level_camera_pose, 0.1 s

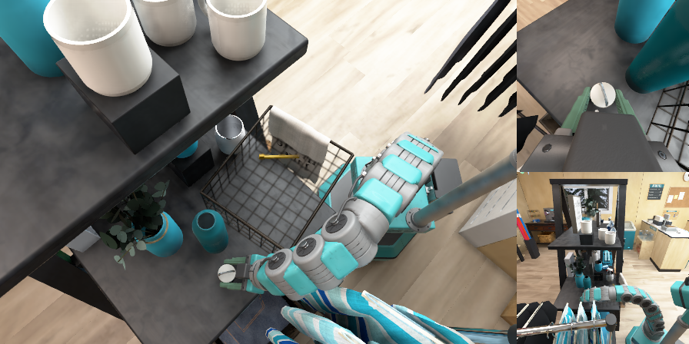R -63 898 98, -60 79 9, 14 -1 99, 46. Camera 916, 2 92 39, 100 -2 0
R484724275440579509514499599046

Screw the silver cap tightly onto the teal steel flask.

R484723275440579509514500599033
